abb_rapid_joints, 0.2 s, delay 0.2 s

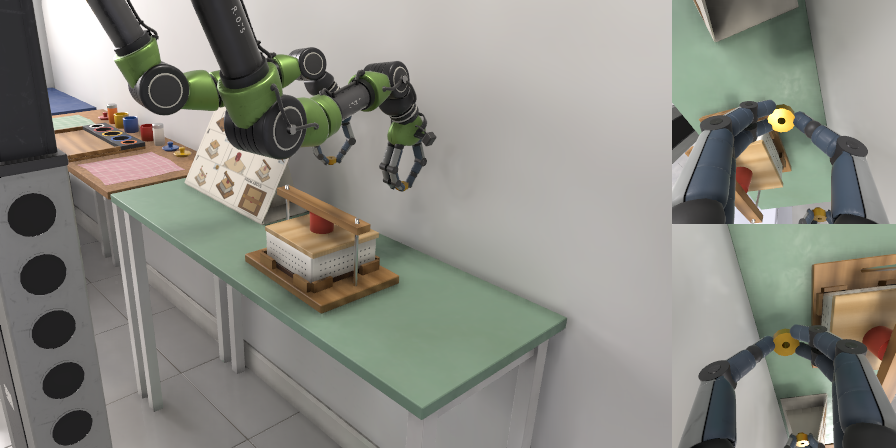R joints -12 18 83 -11 -63 -163, 631 -124 193, -3 0 -100, -100 6 3, 17, tips 0 -18 144, 12 15 145, -12 19 146. L joints -9 18 82 10 -63 164, 632 119 193, -3 1 -100, 92 -40 -3, 18, tips 0 17 145, 12 -17 146, -12 -18 146. Torso joints 779. Base. Camera -315 -993 631, 60 70 -39, 76 -65 1
T_ROB_R: MoveAbsJ [-11.9,17.7,82.7,-10.6,-63.1,-163.3], vmax, fine, tool0;
T_ROB_R: g_MoveTo 17.5;
T_ROB_R: Set_thumb [0.0,-17.8,143.9];
T_ROB_R: Set_index [11.5,15.0,144.9];
T_ROB_R: Set_middle [-11.5,18.6,146.1];
T_ROB_L: MoveAbsJ [-8.8,18.1,82.0,10.0,-63.1,164.0], vmax, fine, tool0;
T_ROB_L: g_MoveTo 17.8;
T_ROB_L: Set_thumb [0.0,17.5,144.6];
T_ROB_L: Set_index [11.5,-17.0,145.9];
T_ROB_L: Set_middle [-11.5,-17.8,145.5];
Set_torso [779.3];
Set_base [0.0,0.0,0.0];

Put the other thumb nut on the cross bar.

T_ROB_R: MoveAbsJ [-11.9,17.6,81.8,-10.7,-62.2,-163.1], vmax, fine, tool0;
T_ROB_R: g_MoveTo 2.8;
T_ROB_R: Set_thumb [0.0,8.3,131.8];
T_ROB_R: Set_index [11.5,-5.6,135.1];
T_ROB_R: Set_middle [-11.5,-7.1,134.3];
T_ROB_L: MoveAbsJ [-8.7,18.1,81.0,10.2,-62.1,163.7], vmax, fine, tool0;
T_ROB_L: g_MoveTo 2.8;
T_ROB_L: Set_thumb [0.0,-9.4,131.9];
T_ROB_L: Set_index [11.5,6.1,135.9];
T_ROB_L: Set_middle [-11.5,7.2,133.6];
Set_torso [821.7];
Set_base [0.0,0.1,0.0];
